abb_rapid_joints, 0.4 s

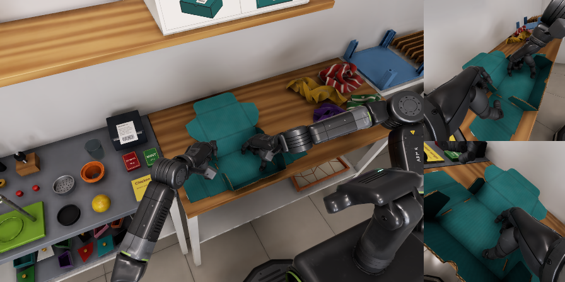R joints 131 24 -107 112 75 -57 83, 505 26 17, -5 16 -99, 96 28 0, 52, tips 15 0 124, 15 91 125, 6 44 73, -10 41 65, -21 40 59. L joints 113 69 -80 111 114 -53 10, 498 180 96, -6 -43 -90, -79 58 -22, 28, tips 16 -17 107, 16 -77 107, 6 -44 75, -10 -40 66, -22 -39 60. Torso joints 132. Base. Camera 96 376 833, 54 -25 -81, -40 -92 1
T_ROB_R: MoveAbsJ [130.9,24.3,-106.6,112.0,75.3,-57.1,83.4], vmax, fine, tool0;
T_ROB_R: g_MoveTo 52.5;
T_ROB_R: Set_thumb [14.8,-0.3,124.3];
T_ROB_R: Set_index [14.7,90.6,125.4];
T_ROB_R: Set_middle [6.4,43.8,73.2];
T_ROB_R: Set_ring [-10.0,40.9,64.6];
T_ROB_R: Set_little [-21.5,39.5,58.9];
T_ROB_L: MoveAbsJ [113.4,68.6,-80.4,111.3,114.0,-53.3,10.3], vmax, fine, tool0;
T_ROB_L: g_MoveTo 28.2;
T_ROB_L: Set_thumb [16.0,-17.0,106.7];
T_ROB_L: Set_index [16.0,-76.8,107.5];
T_ROB_L: Set_middle [5.8,-43.6,74.7];
T_ROB_L: Set_ring [-10.1,-40.0,66.4];
T_ROB_L: Set_little [-21.6,-38.9,60.0];
Set_torso [132.1];
Set_base [0.0,0.0,0.0];

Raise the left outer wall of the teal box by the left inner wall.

T_ROB_R: MoveAbsJ [130.2,24.3,-107.6,113.0,72.9,-56.8,85.2], vmax, fine, tool0;
T_ROB_R: g_MoveTo 50.7;
T_ROB_R: Set_thumb [14.9,2.3,124.4];
T_ROB_R: Set_index [14.7,91.0,125.8];
T_ROB_R: Set_middle [6.4,43.8,73.3];
T_ROB_R: Set_ring [-10.0,40.8,64.0];
T_ROB_R: Set_little [-21.2,39.6,59.1];
T_ROB_L: MoveAbsJ [109.1,67.1,-76.0,103.1,124.7,-62.7,-17.5], vmax, fine, tool0;
T_ROB_L: g_MoveTo 27.7;
T_ROB_L: Set_thumb [16.1,-17.0,106.2];
T_ROB_L: Set_index [15.9,-76.7,107.4];
T_ROB_L: Set_middle [5.8,-43.6,74.6];
T_ROB_L: Set_ring [-10.2,-40.8,65.7];
T_ROB_L: Set_little [-21.3,-38.9,60.1];
Set_base [0.1,0.0,0.0];
